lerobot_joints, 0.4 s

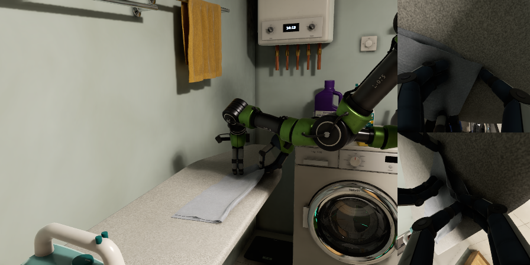R joints -17 -10 108 46 -26 134, 542 -11 908, 51 38 -77, -62 -45 -64, 0, tips 0 -9 144, 12 2 146, -12 4 147. L joints -17 30 70 33 -79 122, 640 -13 897, 0 0 -100, 26 -97 -1, 49, tips 0 34 146, 12 -32 146, -12 -32 146. Torso joints 658. Camera 219 1182 1318, 43 -88 -22, -90 -43 -4
{"right_j1.pos": -17.2, "right_j2.pos": -10.0, "right_j3.pos": 108.2, "right_j4.pos": 46.0, "right_j5.pos": -26.4, "right_j6.pos": 133.8, "right_grip.pos": 0, "right_thumb_x.pos": 0.0, "right_thumb_y.pos": -8.9, "right_thumb_z.pos": 144.4, "right_index_x.pos": 11.5, "right_index_y.pos": 1.7, "right_index_z.pos": 146.1, "right_middle_x.pos": -11.5, "right_middle_y.pos": 3.9, "right_middle_z.pos": 146.6, "left_j1.pos": -17.1, "left_j2.pos": 30.4, "left_j3.pos": 70.1, "left_j4.pos": 33.5, "left_j5.pos": -78.8, "left_j6.pos": 121.9, "left_grip.pos": 39, "left_thumb_x.pos": 0.0, "left_thumb_y.pos": 34.1, "left_thumb_z.pos": 145.9, "left_index_x.pos": 11.5, "left_index_y.pos": -31.8, "left_index_z.pos": 146.2, "left_middle_x.pos": -11.5, "left_middle_y.pos": -31.8, "left_middle_z.pos": 146.4, "t1.pos": 657.8}

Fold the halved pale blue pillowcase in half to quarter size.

{"right_j1.pos": -17.2, "right_j2.pos": -10.0, "right_j3.pos": 108.1, "right_j4.pos": 46.1, "right_j5.pos": -26.5, "right_j6.pos": 133.8, "right_grip.pos": 0, "right_thumb_x.pos": 0.0, "right_thumb_y.pos": 21.8, "right_thumb_z.pos": 124.9, "right_index_x.pos": 11.5, "right_index_y.pos": -22.8, "right_index_z.pos": 130.7, "right_middle_x.pos": -11.5, "right_middle_y.pos": -22.7, "right_middle_z.pos": 130.9, "left_j1.pos": -16.6, "left_j2.pos": 29.9, "left_j3.pos": 70.3, "left_j4.pos": 33.8, "left_j5.pos": -78.8, "left_j6.pos": 121.4, "left_grip.pos": 30, "left_thumb_x.pos": 0.0, "left_thumb_y.pos": 27.1, "left_thumb_z.pos": 145.5, "left_index_x.pos": 11.5, "left_index_y.pos": -27.8, "left_index_z.pos": 146.2, "left_middle_x.pos": -11.5, "left_middle_y.pos": -26.8, "left_middle_z.pos": 146.4, "t1.pos": 657.5}
